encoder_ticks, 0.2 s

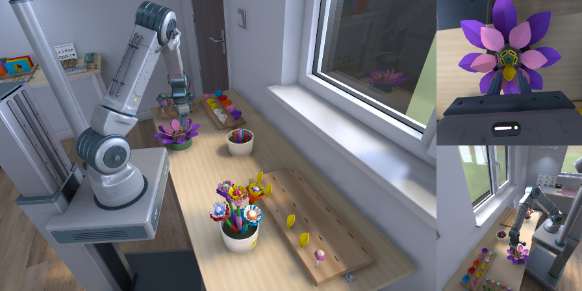R joints -48 41 29 111 -26 38 75, 206 447 66, -6 -2 -100, -31 95 0, 32. Torso joints 518. Base. Camera 410 -601 704, -4 81 -59, 100 -1 -9
1501,2509,2378,3306,1753,2478,2897,32,518,0,0,2048

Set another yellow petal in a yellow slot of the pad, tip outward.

1508,2494,2388,3305,1763,2493,2889,32,518,0,0,2048
